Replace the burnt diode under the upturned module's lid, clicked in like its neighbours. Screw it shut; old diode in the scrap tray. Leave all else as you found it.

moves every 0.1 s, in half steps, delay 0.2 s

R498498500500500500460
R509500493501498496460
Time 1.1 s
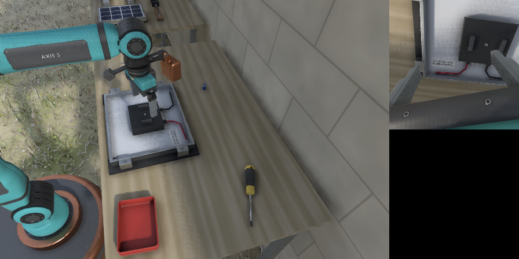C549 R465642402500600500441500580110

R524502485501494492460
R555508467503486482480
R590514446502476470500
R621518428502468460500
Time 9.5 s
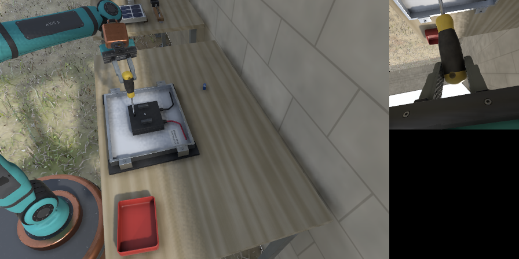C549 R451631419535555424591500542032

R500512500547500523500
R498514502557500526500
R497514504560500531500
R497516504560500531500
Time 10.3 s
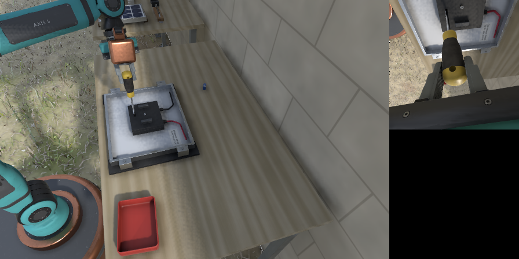C549 R450632420516592463591500541032

R499514504544500516500
R499514504538500514500
R499514504531500510500
R500512502521500507500
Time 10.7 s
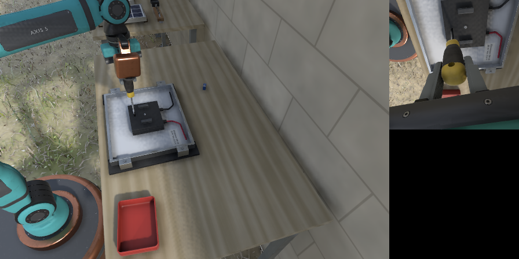C549 R450633421504599488591501541032

R500512502514500504500
hold
hold
hold
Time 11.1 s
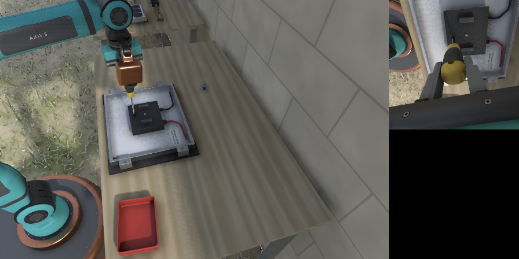C549 R450633421500600498591501541031

R500506502504510501500
R500500502504524501500
R504488503504546499500
R510476503502566498500
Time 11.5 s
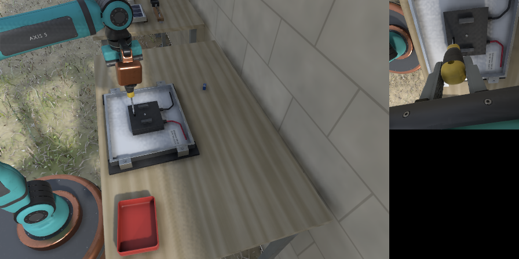C549 R450633421500600499592501540031

R524470503500580498500
R537476507500582500500
R541486508500568500500
R533492507500550500500
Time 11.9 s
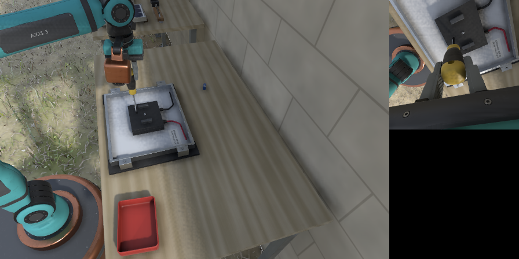C549 R453630422500600500600500501031

R520494505500528500500
hold
hold
hold
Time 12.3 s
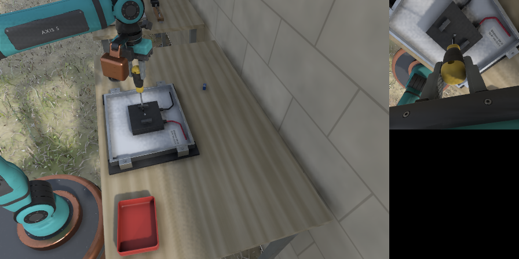C549 R458629423500600500596500474031

hold
hold
hold
R498500498
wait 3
R498504498500502498500
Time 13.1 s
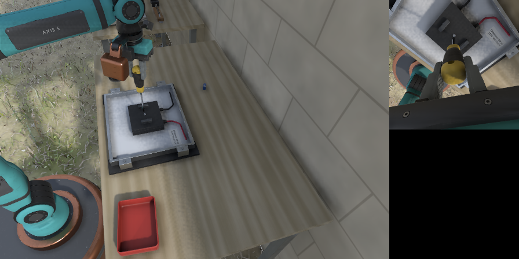C549 R458629423500600500596500473031

R500510498
R500514500
R498516500
R498516500
R498514498502492500500
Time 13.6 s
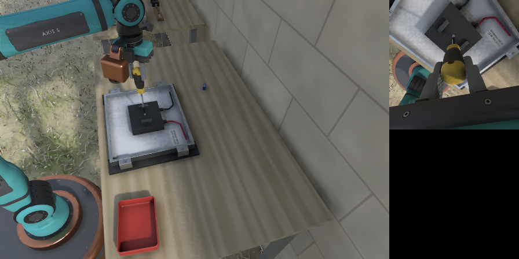C549 R459631423501600500596499472031

R498508498502454500500
R500506500500412502500
R500506500500378502500
R500506500500366502500
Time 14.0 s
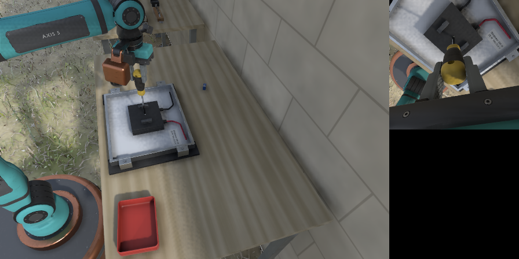C549 R459632423501600501598499479031

R500506500500360500500
R500506502500360500500
R500506502500360500500
R498506502500360500500
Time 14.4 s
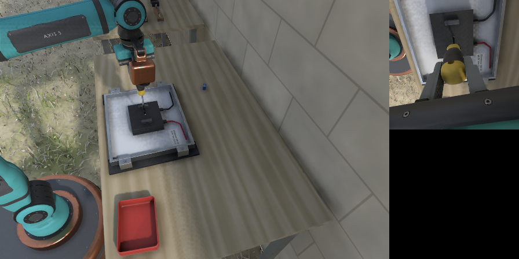C549 R459632423500600501587499550031

R498504502500360500500
R498504502500360500500
R498504502500360500500
R498504500500360500500
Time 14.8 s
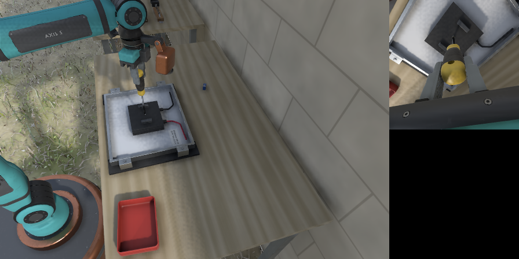C549 R459633424500600501523499597031

R496504499500360500500
R496504499500360500500
R496504499500360500500
R496504499500360500500
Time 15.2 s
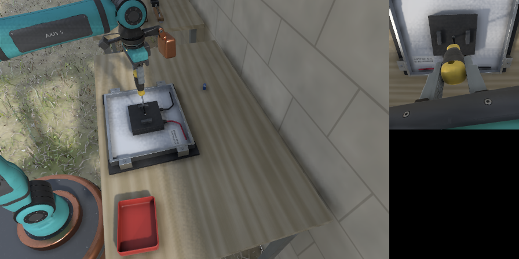C549 R459633424500600500445500583031

R496504499500360500500
R496504499500360500500
R498504500500360500500
R498504498500360500500
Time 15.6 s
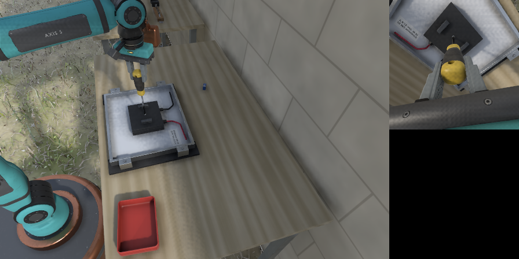C549 R458633424500600500404500527031

R498504498500360500500
R498504498500360500500
R498504498500366500500
R498496498500402500500
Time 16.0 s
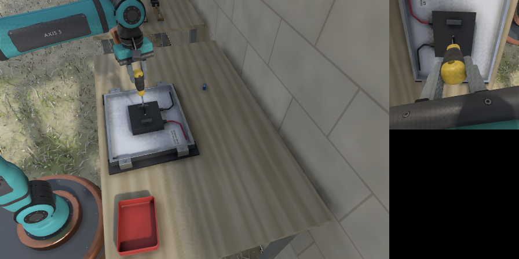C549 R458633424500600499415500448031

R498488498500450500500
R498484500500520500500
R498486500500580500500
R498492500500618500500
